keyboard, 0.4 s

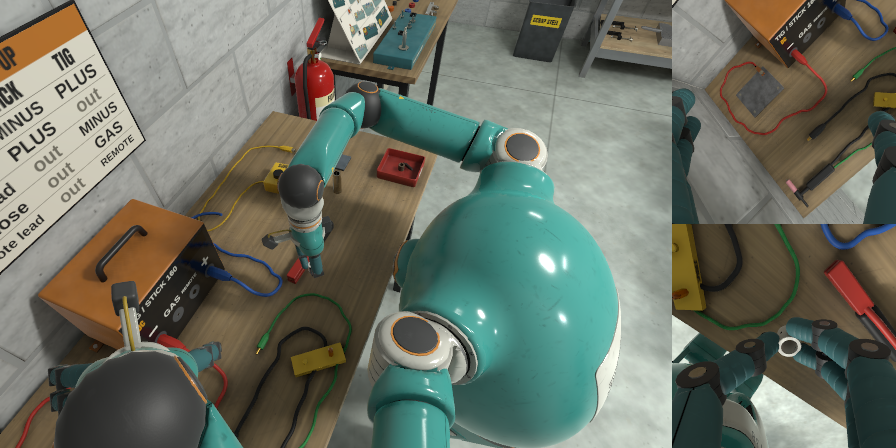R -74 692 452, 0 100 0, -37 0 93, 6, tips 0 -11 145, 12 10 146, -12 14 147. L -222 417 149, -45 80 41, 88 31 36, 126, tips 0 75 145, 12 -74 147, -12 -74 147. Base. Camera 840, -3 78 63, 100 3 0

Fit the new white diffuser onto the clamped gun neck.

R> d11 r26 w88 e10 x6
